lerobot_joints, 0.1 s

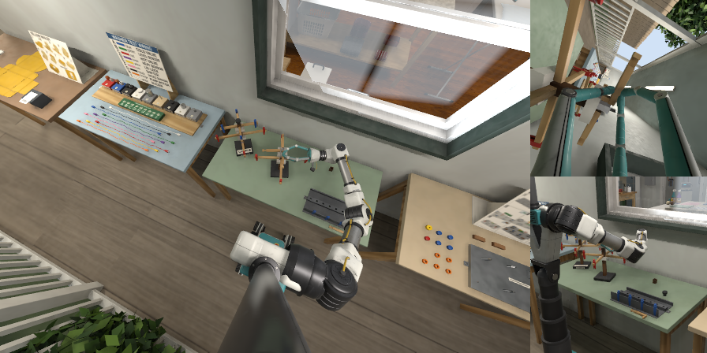R joints 53 21 -53 66 139 -80 -84, 541 119 286, -37 93 0, 6 2 100, 6, tips 0 -14 197, 4 6 197, -2 7 197. Torso joints 423. Base. Camera 39 16 1179, 35 15 -92, 39 -92 0
{"j1.pos": 53.2, "j2.pos": 21.2, "j3.pos": -52.9, "j4.pos": 65.8, "j5.pos": 139.4, "j6.pos": -79.8, "j7.pos": -83.7, "grip.pos": 4, "thumb_x.pos": 0.0, "thumb_y.pos": -13.7, "thumb_z.pos": 197.4, "index_x.pos": 4.4, "index_y.pos": 6.4, "index_z.pos": 196.7, "middle_x.pos": -2.2, "middle_y.pos": 6.8, "middle_z.pos": 196.9, "t1.pos": 422.8, "forward.pos": 0.0, "left.pos": 0.0, "turn_left.pos": 0.0}

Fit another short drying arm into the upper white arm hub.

{"j1.pos": 52.7, "j2.pos": 20.5, "j3.pos": -52.6, "j4.pos": 64.2, "j5.pos": 138.9, "j6.pos": -80.6, "j7.pos": -85.3, "grip.pos": 32, "thumb_x.pos": 0.0, "thumb_y.pos": 21.8, "thumb_z.pos": 180.8, "index_x.pos": -34.4, "index_y.pos": -19.7, "index_z.pos": 170.8, "middle_x.pos": 35.4, "middle_y.pos": -20.9, "middle_z.pos": 170.1, "t1.pos": 422.8, "forward.pos": 0.0, "left.pos": -0.1, "turn_left.pos": 0.0}
